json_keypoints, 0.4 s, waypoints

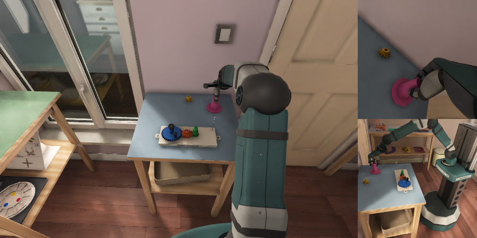R 719 -134 869, 0 0 -100, 98 -22 0, 13, tips 15 27 124, 15 67 125, 6 43 71. Camera 21 161 1436, 71 -10 -70, -14 -99 0
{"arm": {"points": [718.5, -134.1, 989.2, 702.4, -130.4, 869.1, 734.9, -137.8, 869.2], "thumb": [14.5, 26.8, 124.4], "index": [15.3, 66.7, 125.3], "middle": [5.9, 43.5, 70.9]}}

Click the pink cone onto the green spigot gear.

{"arm": {"points": [718.1, -133.1, 993.3, 708.5, -130.8, 873.2, 728.1, -135.2, 873.3], "thumb": [19.9, 64.3, 108.4], "index": [22.0, 30.6, 108.5], "middle": [6.0, 43.5, 66.4]}}
